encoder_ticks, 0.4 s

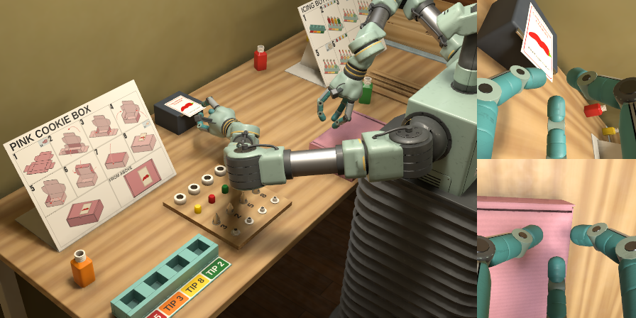R joints 116 19 -102 131 -112 78 -65, 373 4 160, 22 20 -95, 89 -43 12, 30, tips 0 -23 147, 20 12 147, -19 11 147. L joints 79 41 -102 94 -9 -41 -57, 723 154 115, 92 -34 -17, 18 0 98, 23, tips 0 19 147, 17 -10 146, -17 -10 146. Torso joints 308. Base. Camera -390 1344 1123, 51 -62 -59, -77 -64 1
3364,2268,893,3534,771,2934,1312,30,0,-23,147,20,12,147,-19,11,147,2949,2513,884,3119,1943,1578,1399,23,0,19,147,17,-10,146,-17,-10,146,308,0,0,2048

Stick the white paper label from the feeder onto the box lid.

3363,2268,893,3534,771,2934,1311,29,0,-23,147,20,12,147,-19,11,147,2906,2471,906,3032,1875,1617,1423,24,0,20,147,17,-10,146,-17,-10,146,308,0,0,2048
